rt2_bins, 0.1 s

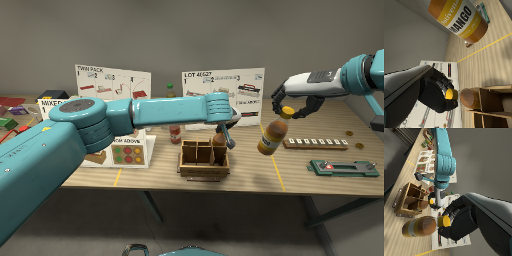R 412 -243 381, 26 -14 -95, 61 79 5, 23, tips 15 26 124, 24 65 125, 6 63 126. L 507 -116 214, 28 17 -95, -62 78 -4, 23, tips 14 -25 125, 24 -63 126, 6 -63 125. Base. Head 0 48. Camera 112 0 648, 67 0 -74, 0 -100 0

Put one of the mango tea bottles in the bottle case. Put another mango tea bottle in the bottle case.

0 128 128 128 128 128 128 234 128 128 128 128 128 128 128 128 128 128 128 121 128 128 128 234 128 128 128 128 128 128 128 128 128 128 128 128 128 128
